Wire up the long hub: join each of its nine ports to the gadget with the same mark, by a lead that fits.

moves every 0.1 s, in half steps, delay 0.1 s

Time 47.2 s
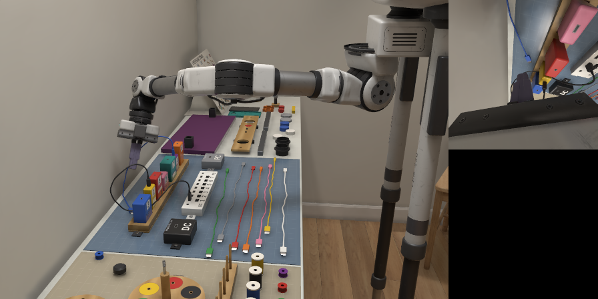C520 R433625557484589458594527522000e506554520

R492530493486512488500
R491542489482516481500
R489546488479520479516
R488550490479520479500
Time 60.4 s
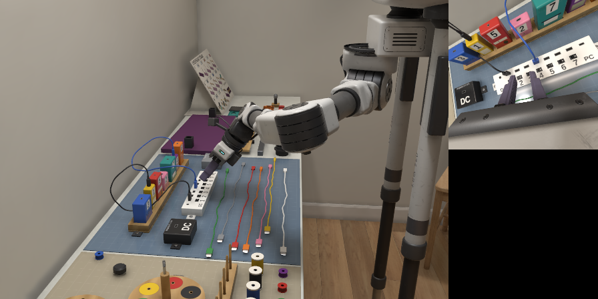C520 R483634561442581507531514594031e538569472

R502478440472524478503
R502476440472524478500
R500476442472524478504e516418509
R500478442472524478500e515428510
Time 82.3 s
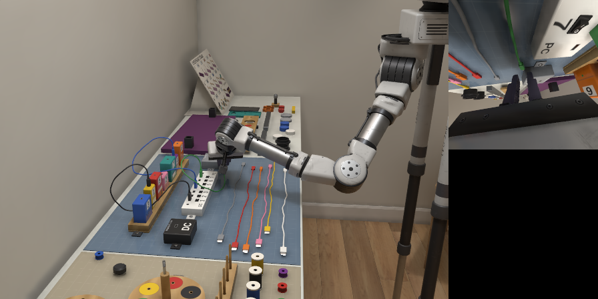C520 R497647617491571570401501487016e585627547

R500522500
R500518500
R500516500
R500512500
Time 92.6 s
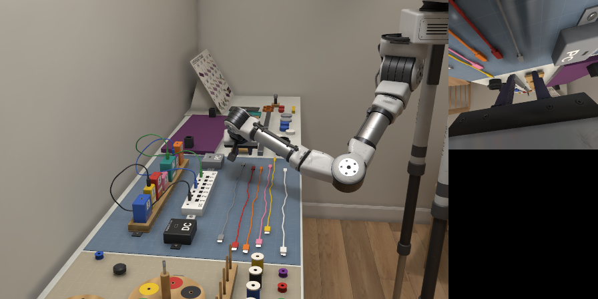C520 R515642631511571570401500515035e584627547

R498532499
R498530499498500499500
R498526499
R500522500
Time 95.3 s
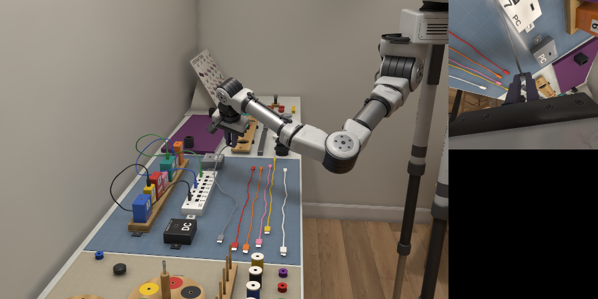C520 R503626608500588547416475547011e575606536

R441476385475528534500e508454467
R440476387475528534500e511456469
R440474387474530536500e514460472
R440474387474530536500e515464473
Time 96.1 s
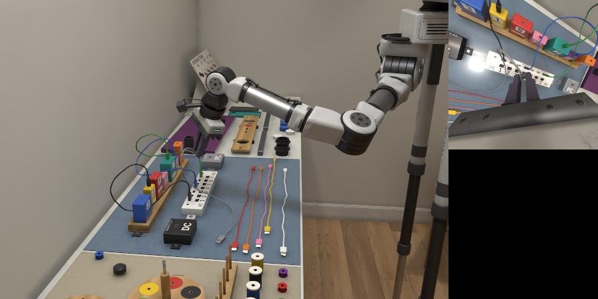C520 R478615558467592519462469587011e580589524

R418480408474528536500e494486500
R405486420474530536500e482488511
R396496434474530536500e468490522
R398508446475528534500
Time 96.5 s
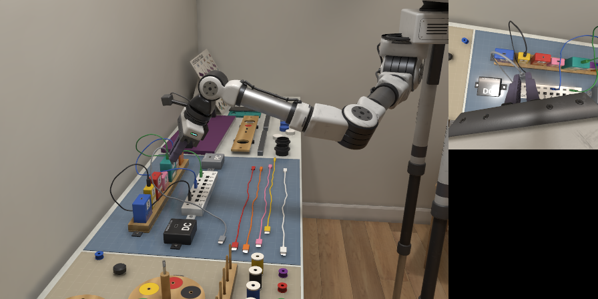C520 R461611538448585512489480597011e578585524

R422526464478524531500
R452544479483520525500
R477554490489516519500
R493550499493510515500
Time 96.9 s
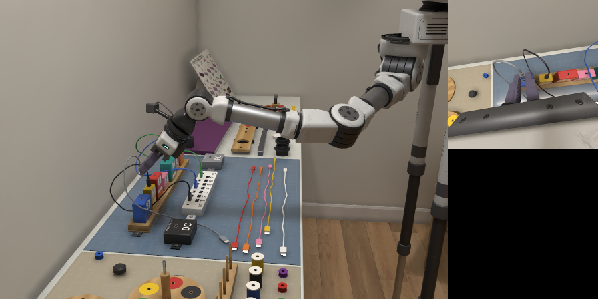C520 R445616528433574510510496599011e573588529

R499532502495504509500
R500512503
hold
hold
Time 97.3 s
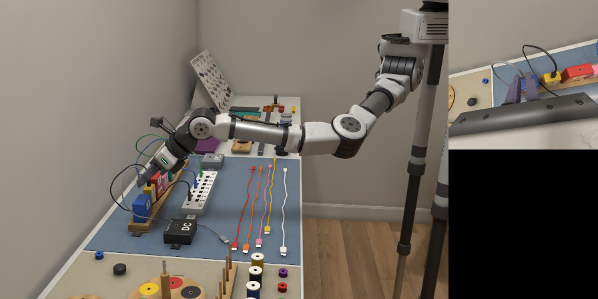C520 R444623528429569510515501599011e575594529

R500512500501502498500
R503524500504502498500
R503528500
R501526498
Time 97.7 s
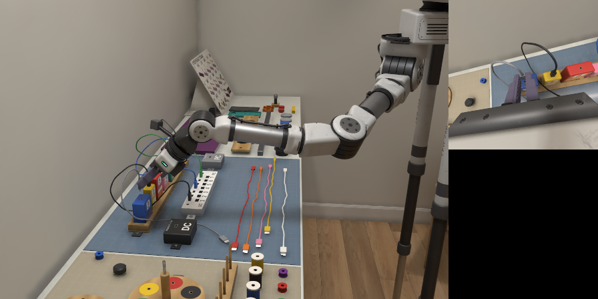C520 R445625528429570512516500599011e575595530

R501520498e503504500
R500518500
R500520500501500498500
R500526503
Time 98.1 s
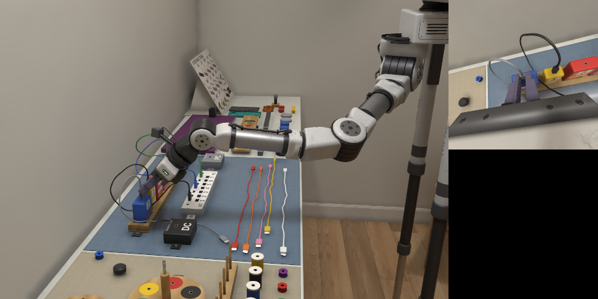C520 R445630528429570512516499599011e576596530

R499530502500500497500
R499536502
R500534500500500494500
R500532500
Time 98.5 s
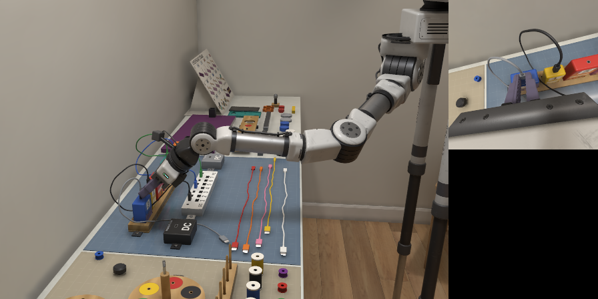C520 R445631528428569512516499599011e576598531

R500520500
R502508501500500494500
R502504501
hold
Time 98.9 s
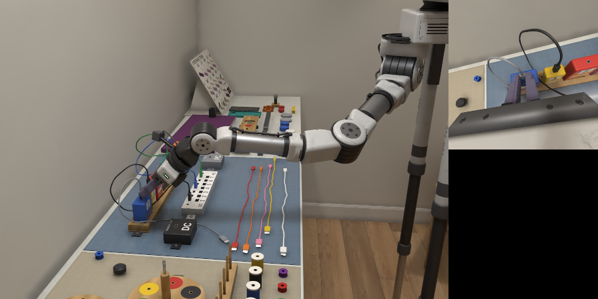C520 R445631528428569512516499599011e576598531

hold
R500504500501500498510
R500504500501500498506
hold
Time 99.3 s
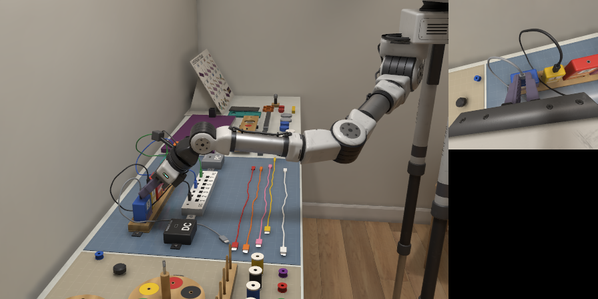C520 R445631528429569512516499599011e576598531

hold
hold
hold
hold
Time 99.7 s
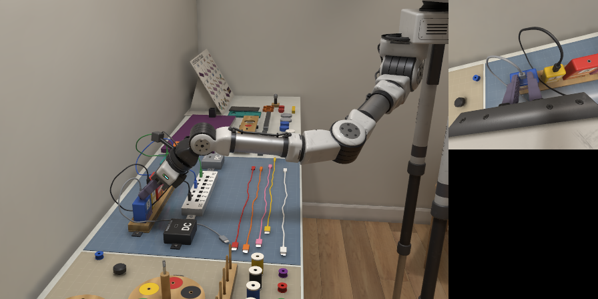C520 R445632528429570512516499599017e576598531

hold
R513488498
R528474495498500499500
R538462493495502493500e528484471
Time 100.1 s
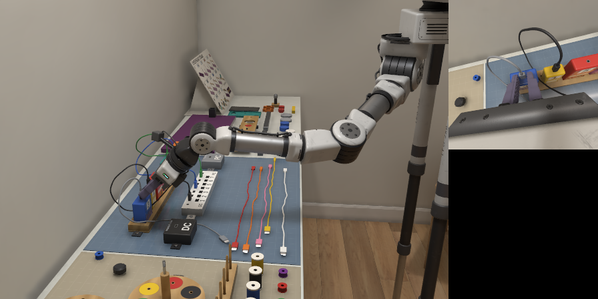C520 R446631528429570512516498599017e577598530

R541456493492506488500e518466470
R543452493484512478500
R548452491478518470500
R552460489475520465500
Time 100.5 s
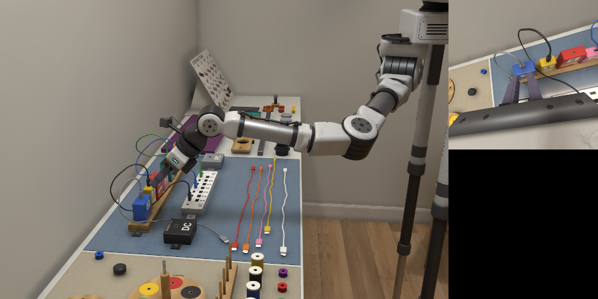C520 R454622526436576510520504598017e581592524

R556472485475520462500
R558486482473520461500
R561498479473520461500
R561506479473520461500e490458502
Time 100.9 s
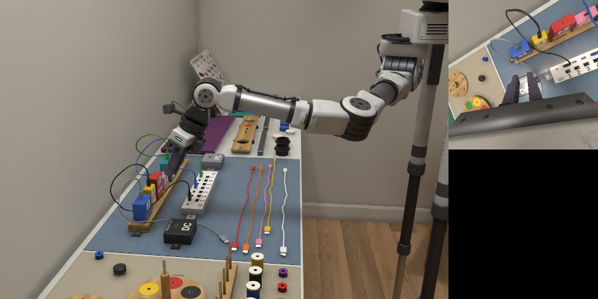C520 R466616523460592502536514592017e578579523

R559512477473520461504e492462503
R556518475475520462500e486470507
R552524471475518462510
R549528468472518462500
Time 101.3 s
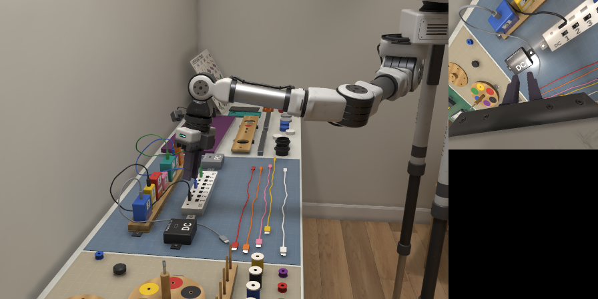C520 R480618518489598486556518581017e575571524

R547534467472520462517
R543538469473520461500
R540540469475520462505
R535544472473520464500
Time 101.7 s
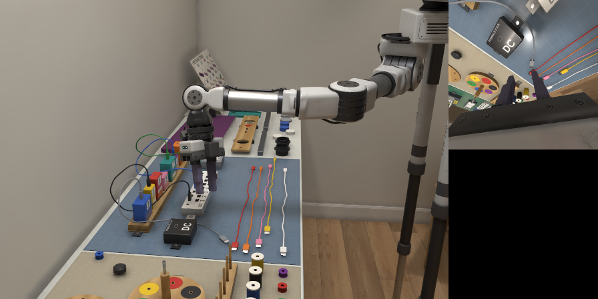C520 R489625512511594469570515570034e573570526

R531548477473520464500
R524550484475518465500
R516550490477516469500
R510542495481512476500e472514532
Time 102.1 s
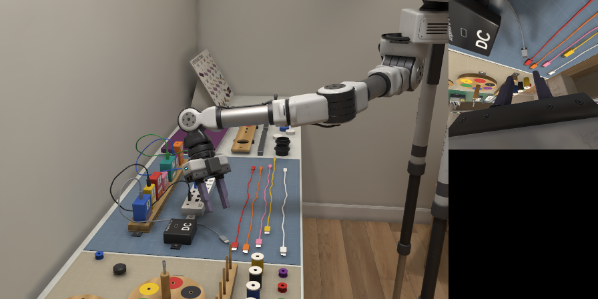C520 R496635507529581449582506557039e568573531

R505530497487510481500e478512526
R503514497494506489500
R501506498
hold
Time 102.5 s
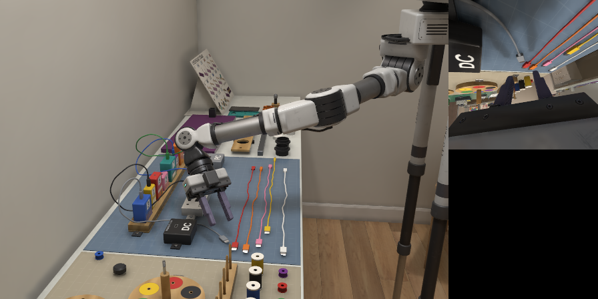C520 R497642506536571439587499550039e563577536

hold
R500516503499500502483
R500530503
R503536503
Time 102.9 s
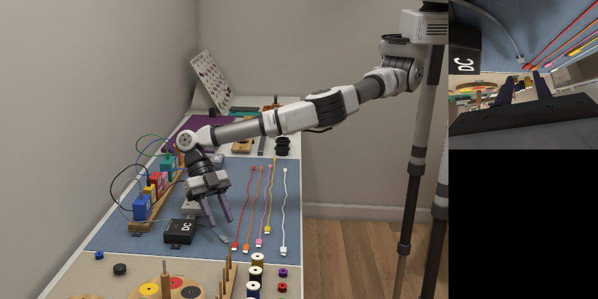C520 R497644506535571439587500550039e563577536

R502532501
R500526500500500503500
R500522500
R500520500
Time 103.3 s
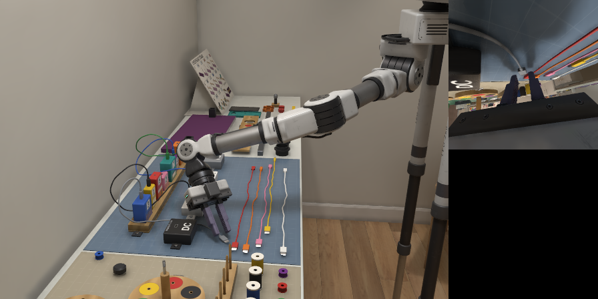C520 R498650506535571439587501550022e563581537

R500516500
R500510500
hold
hold
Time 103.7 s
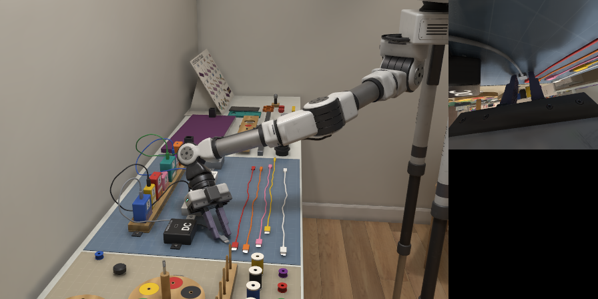C520 R498652507535571439587501550022e563583538

R500506500500500500478
hold
hold
hold
hold
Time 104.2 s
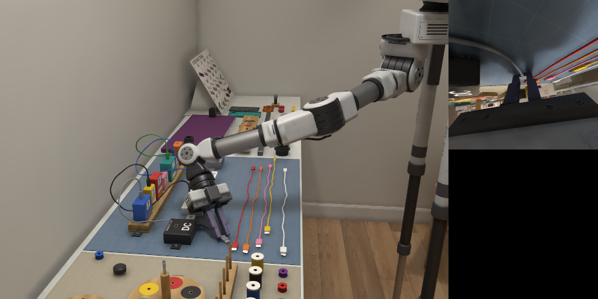C520 R498652507535571438587500550014e563583538

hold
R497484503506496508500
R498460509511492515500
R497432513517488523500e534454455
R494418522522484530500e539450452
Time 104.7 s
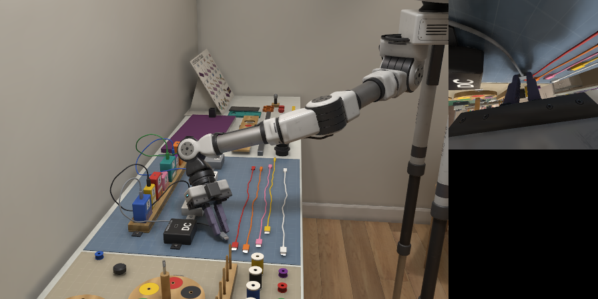C520 R497649508533575442585503552014e565581535

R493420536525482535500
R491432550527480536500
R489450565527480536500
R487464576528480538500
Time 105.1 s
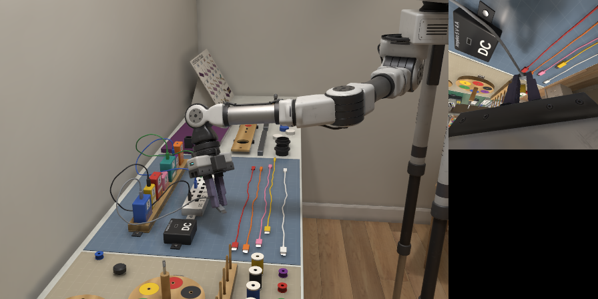C520 R496632515518590459576514564014e574573525

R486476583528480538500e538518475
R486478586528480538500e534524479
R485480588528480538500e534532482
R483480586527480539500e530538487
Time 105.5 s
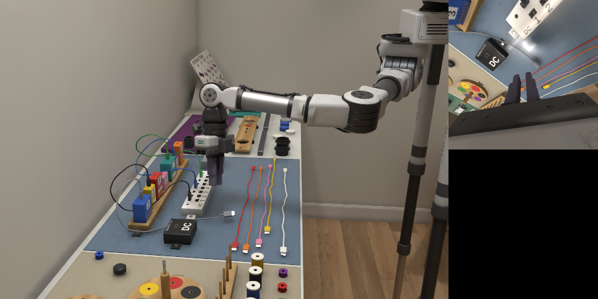C520 R493626532496598479560519577005e581576520

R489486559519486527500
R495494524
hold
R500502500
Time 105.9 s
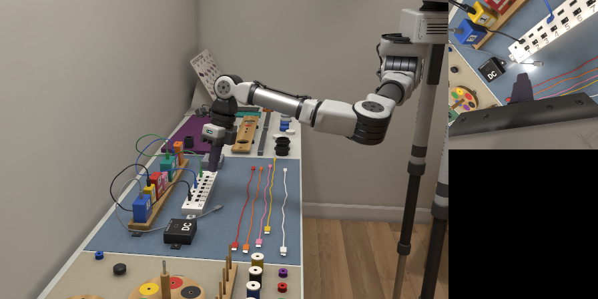C520 R490623544478597490548519586000e586582518

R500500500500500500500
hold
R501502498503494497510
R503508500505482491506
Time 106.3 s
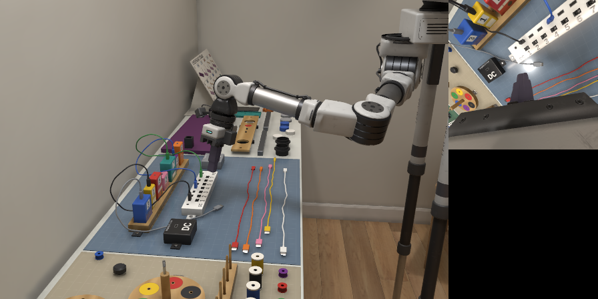C520 R490623544478597491548519586000e585582518

R504516501509472484509
R504520501513466479500
R506520500514460478500
R507520501514458478500
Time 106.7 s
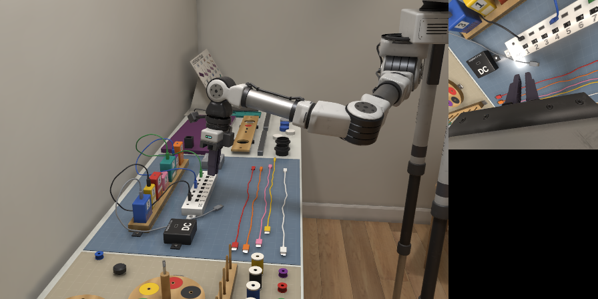C520 R491626544492600495530507595004e580583522

R506520502514458478507
R506520502515458476500e473504522
R505520504514460475505e474492520
R505518504513460476500e476482516
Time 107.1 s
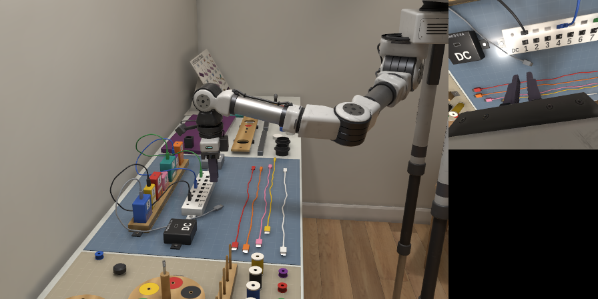C520 R492630545507600505503495600015e576584526

R505518504514458478504e481494515
R503518503514458478500e480506520
R503520503514458478504e480510520
R502518504514458478500
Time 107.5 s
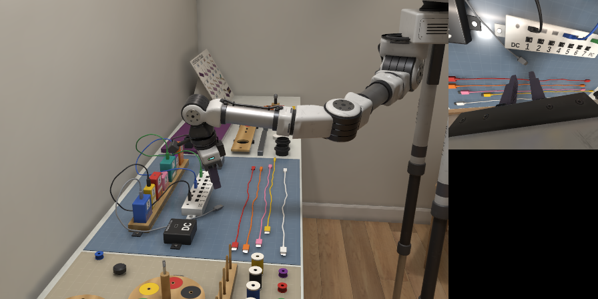C520 R493634546520596520471487595024e571583530

R503516503514458478504
R502518504514460478500
R502518504515460476505
R500516506514460478500
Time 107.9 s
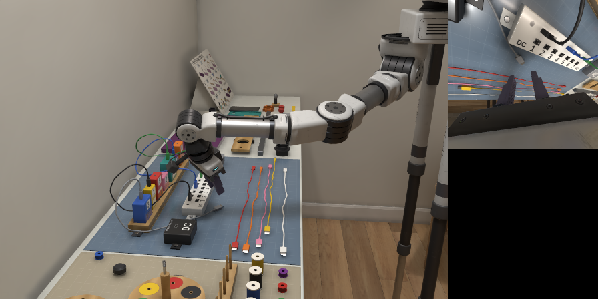C520 R494638546527589537441485579032e567586534

R499516504513462479500
R499512504512468484500
R499508502508478488500
R499504502502490494500
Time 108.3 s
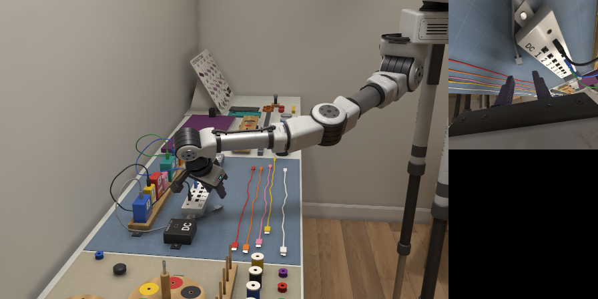C520 R494641547527580554420488558037e565589538

R500502500501498498503
hold
R500500500500500500500
hold
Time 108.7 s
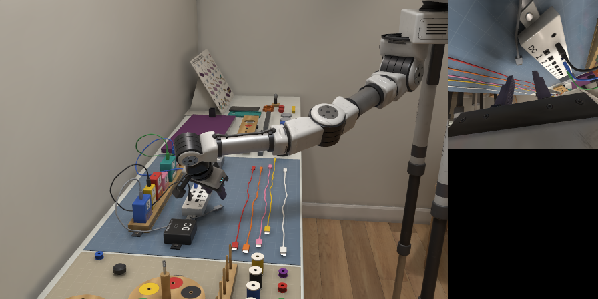C520 R493642547527578556417489555040e564589538

hold
hold
R500516500500500500484
R500530500499498502500
R502536501
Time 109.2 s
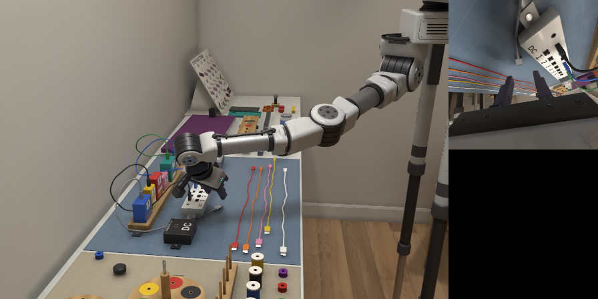C520 R493643547527578556417490554040e564589539

R501534498
R500530500
R500524500
R500520500
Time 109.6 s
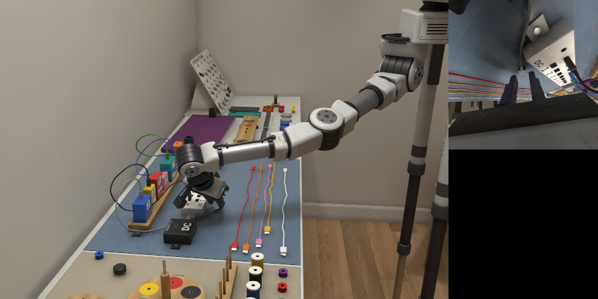C520 R494650548526579556416489554024e564592540

R500516500
R500510500
hold
R500508500500498500476
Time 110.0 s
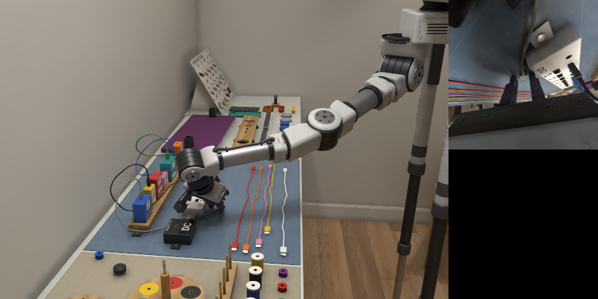C520 R494652548526579556416489554024e563593542

hold
hold
hold
hold
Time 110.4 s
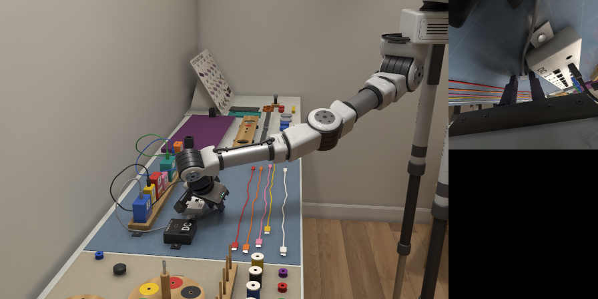C520 R494652548526578556416490553024e563593541

R497508503
R497508503
hold
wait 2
R496496505496504510500e519500475
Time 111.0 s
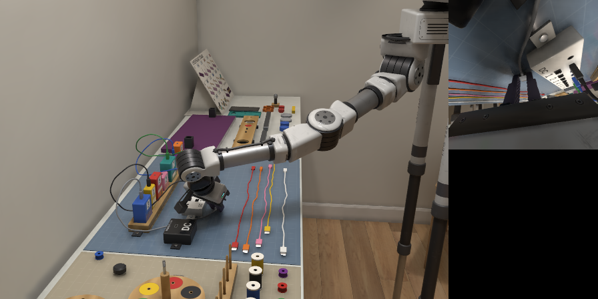C520 R494652547526578556416490553015e564593541

R496482505491510519500
R499464504488514526500
R499450504485518532500
R495444506481520537500
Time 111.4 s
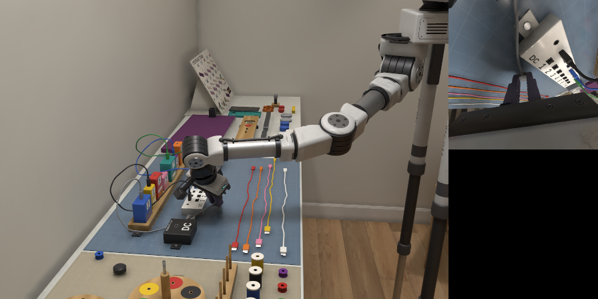C520 R493647548518586548423482561015e570593534

R492444509480522538500
R490448512480524541500
R487454515480524541500e538492469
R483462520480522541500e529492475
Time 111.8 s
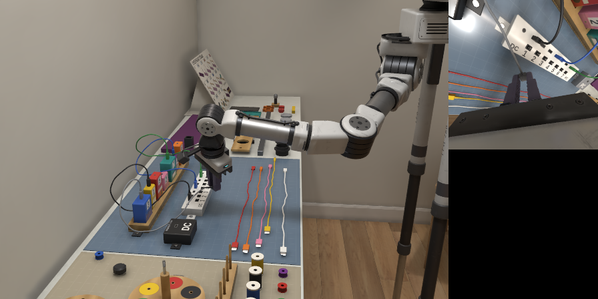C520 R491636550498594533441472576015e580592525

R477468523480522541500
R474474527480522541500
R472478529480522541500
R471480530480524541500
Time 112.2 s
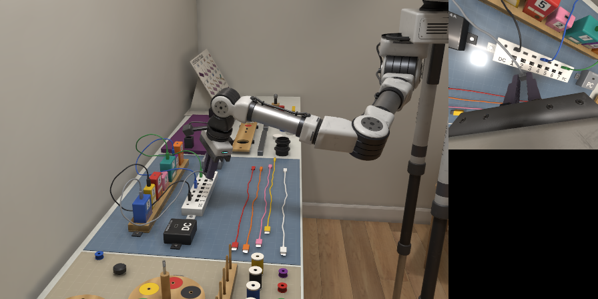C520 R486629555474594520463471588015e586592521

R472484529479524540500
R472492529479522540500e519514493
R474498527480522541500e525520493
R480508523480522541500e532532496
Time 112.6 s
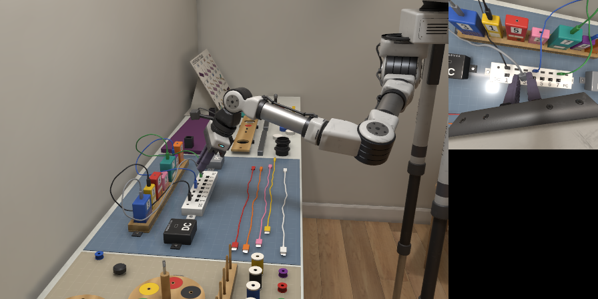C520 R480627561449585512487479597015e590595519

R483518520480522541500e538542499
R488532514481522540500
R493540508483520535500
R498536506486516528500
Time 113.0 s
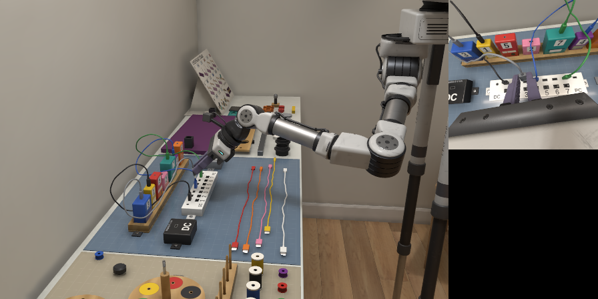C520 R477631565428569511508492599015e598603519

R500528503490510521500
R500516503495506512500
R500506500
hold
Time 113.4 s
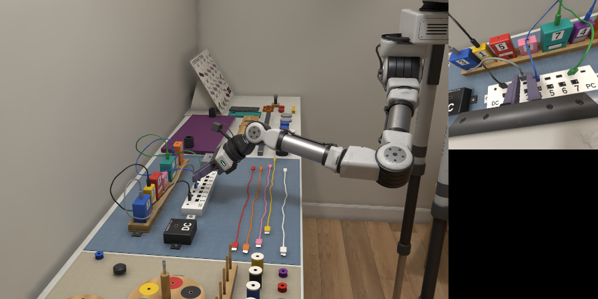C520 R477636566421560512515500599015e604611521

hold
R498512499501504498500
R498522499503508500500
R498524499504508501500
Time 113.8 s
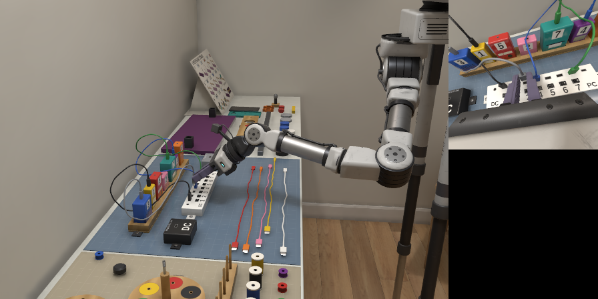C520 R477638565422560514517500599015e604611521

R498522499503506500500
R498518499501504498500
R500516500
R500520500e500500500
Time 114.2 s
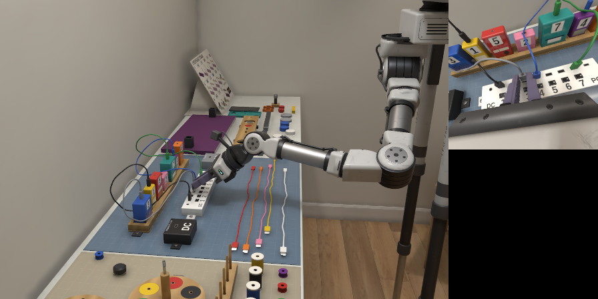C520 R476642565422560518521498598015e605611521

R500524500e499502502
R498532499501500496500e499506504
R498538499500500494500e496508507
R500536500
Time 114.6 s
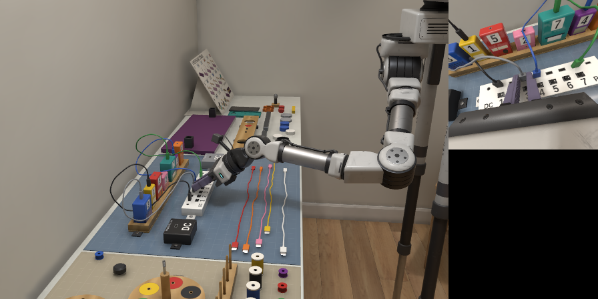C520 R476644565421559519522497598015e606612521

R500528500
R500516500
R501504498498500493500
R501502498500500494500
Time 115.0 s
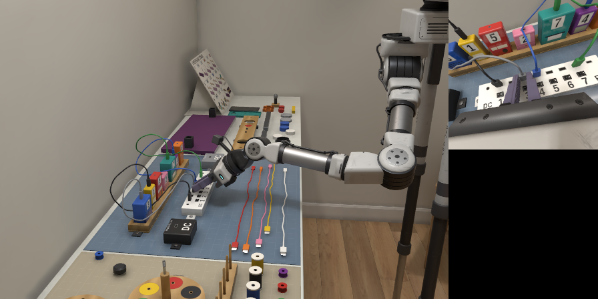C520 R476645565421559519522498598014e606613521

hold
hold
R500502500501500498510
R500502500501500498503
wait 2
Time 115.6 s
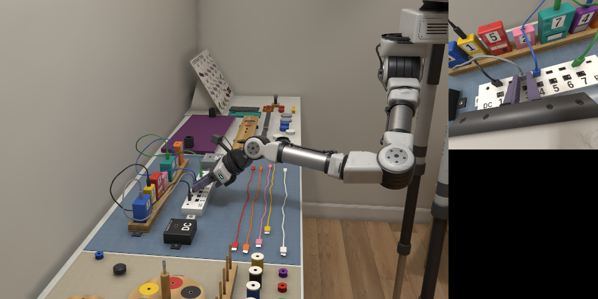C520 R476645565422559519522497598014e606612521

hold
hold
hold
hold
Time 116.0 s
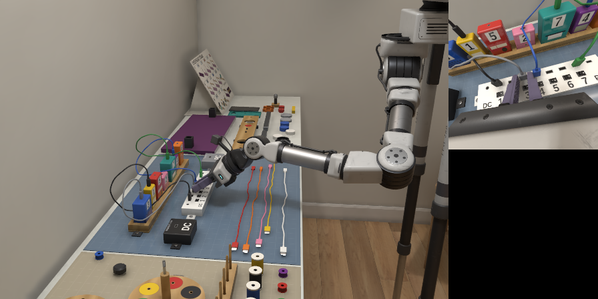C520 R476645565422560519522497598017e606612521

R515488495
R529476491497500500500
R539466489493504496500
R543460487487510491500
